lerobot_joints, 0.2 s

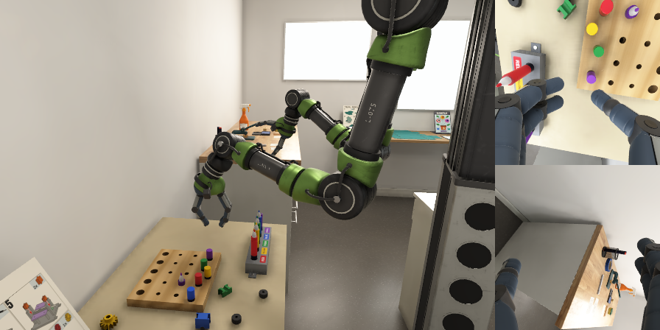R joints 18 3 121 0 -107 0, 569 -374 320, 80 -25 -54, 52 -16 84, 126, tips 0 -75 146, 12 74 147, -12 74 147. L joints -13 5 100 -19 -76 -146, 529 143 170, -8 -4 -100, 93 35 -9, 30, tips 0 24 146, 12 -23 147, -12 -23 147. Torso joints 755. Base. Camera 73 889 594, 40 -87 -28, -91 -42 0
{"right_j1.pos": 17.6, "right_j2.pos": 2.6, "right_j3.pos": 121.0, "right_j4.pos": 0.2, "right_j5.pos": -106.5, "right_j6.pos": -0.2, "right_grip.pos": 100, "right_thumb_x.pos": 0.0, "right_thumb_y.pos": -74.9, "right_thumb_z.pos": 145.6, "right_index_x.pos": 11.5, "right_index_y.pos": 73.7, "right_index_z.pos": 146.7, "right_middle_x.pos": -11.5, "right_middle_y.pos": 73.7, "right_middle_z.pos": 146.7, "left_j1.pos": -13.2, "left_j2.pos": 4.8, "left_j3.pos": 100.4, "left_j4.pos": -19.0, "left_j5.pos": -75.5, "left_j6.pos": -145.9, "left_grip.pos": 24, "left_thumb_x.pos": 0.0, "left_thumb_y.pos": 24.2, "left_thumb_z.pos": 145.6, "left_index_x.pos": 11.5, "left_index_y.pos": -23.5, "left_index_z.pos": 146.9, "left_middle_x.pos": -11.5, "left_middle_y.pos": -23.0, "left_middle_z.pos": 146.8, "t1.pos": 754.8, "forward.pos": 0.0, "left.pos": 0.0, "turn_left.pos": 0.0}

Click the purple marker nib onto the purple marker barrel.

{"right_j1.pos": 17.5, "right_j2.pos": 2.6, "right_j3.pos": 121.0, "right_j4.pos": 0.2, "right_j5.pos": -106.5, "right_j6.pos": -0.1, "right_grip.pos": 100, "right_thumb_x.pos": 0.0, "right_thumb_y.pos": -74.8, "right_thumb_z.pos": 145.6, "right_index_x.pos": 11.5, "right_index_y.pos": 73.6, "right_index_z.pos": 146.8, "right_middle_x.pos": -11.5, "right_middle_y.pos": 73.6, "right_middle_z.pos": 146.8, "left_j1.pos": -4.3, "left_j2.pos": 5.7, "left_j3.pos": 97.1, "left_j4.pos": -16.2, "left_j5.pos": -70.5, "left_j6.pos": -152.4, "left_grip.pos": 24, "left_thumb_x.pos": 0.0, "left_thumb_y.pos": 24.6, "left_thumb_z.pos": 145.6, "left_index_x.pos": 11.5, "left_index_y.pos": -23.7, "left_index_z.pos": 146.5, "left_middle_x.pos": -11.5, "left_middle_y.pos": -23.1, "left_middle_z.pos": 146.7, "t1.pos": 754.8, "forward.pos": 0.0, "left.pos": 0.0, "turn_left.pos": 0.0}
